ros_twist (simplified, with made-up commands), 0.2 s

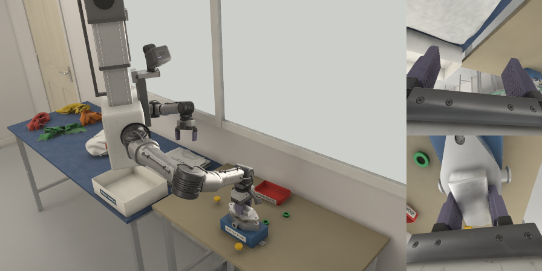R 439 -419 138, 0 0 -100, -87 -49 0, 40. L 326 221 190, -14 -32 -94, 79 -61 9, 94. Base. Camera -3 -1705 1173, 19 87 -45, 97 -25 -6

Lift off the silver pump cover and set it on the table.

right_twist: {linear: {x: 0.018, y: -0.065, z: 0.124}, angular: {x: 0.00, y: 0.00, z: 0.00}}
right_gripper: {position: 0.029}
left_twist: {linear: {x: 0.000, y: 0.000, z: 0.000}, angular: {x: 0.00, y: 0.00, z: 0.00}}
left_gripper: {position: 0.094}
cmd_vel: {linear: {x: 0.000, y: 0.000}, angular: {z: 0.00}}
